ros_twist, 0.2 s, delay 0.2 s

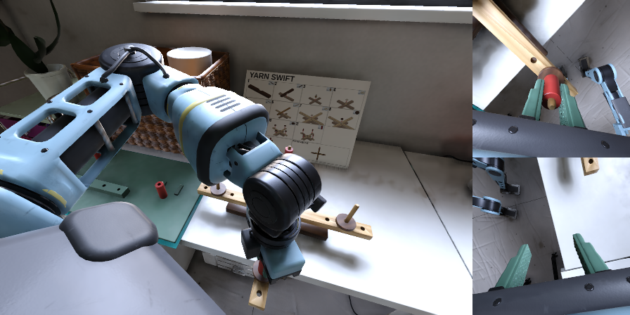R 533 -211 181, -13 33 -93, 93 37 0, 62. L 352 106 115, -1 -1 -100, -57 -82 2, 22. Base. Head 39 41. Camera 202 53 509, 58 48 -66, 64 -77 0

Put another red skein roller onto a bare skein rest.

right_twist: {linear: {x: 0.000, y: 0.000, z: 0.000}, angular: {x: 0.00, y: 0.00, z: 0.00}}
right_gripper: {position: 0.062}
left_twist: {linear: {x: 0.000, y: 0.000, z: 0.000}, angular: {x: 0.00, y: 0.00, z: 0.00}}
left_gripper: {position: 0.037}
cmd_vel: {linear: {x: 0.000, y: 0.000}, angular: {z: 0.00}}
head: {pan: 0.00, tilt: 0.00}
